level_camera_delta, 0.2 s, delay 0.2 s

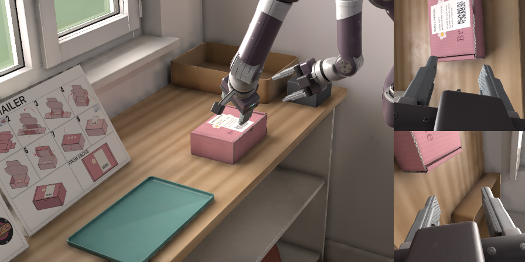R 237 726 1784, -73 50 46, -42 -87 26, 60. L 86 695 1560, -8 76 64, 58 56 -59, 60. Base. Camera 877, -1 44 90, 100 2 0

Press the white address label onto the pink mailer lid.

R500500500 L500498498500501499500 B500500500
